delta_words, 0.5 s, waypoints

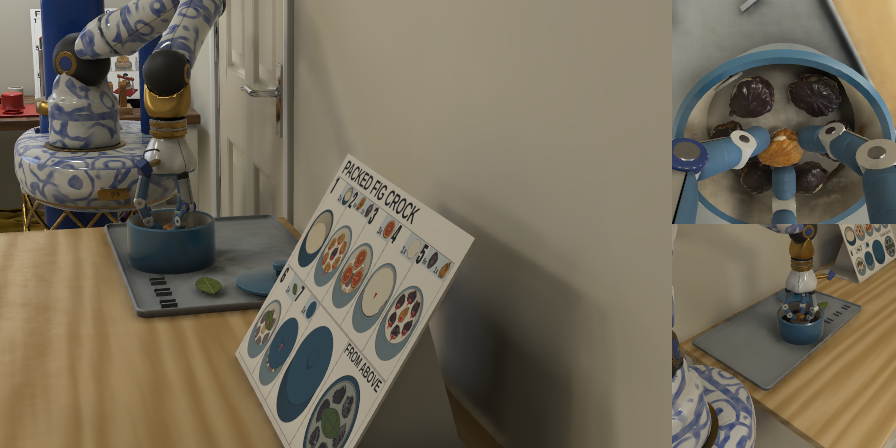R -266 472 1785, 0 100 1, -67 0 74, 25, tips 0 -20 146, 18 10 147, -18 10 147. Base. Camera 1341, 0 25 97, 100 -1 0

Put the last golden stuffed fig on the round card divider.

R left 1 down 12 tipaway 0 close 2t500501499i499499499m501499499 B500500500
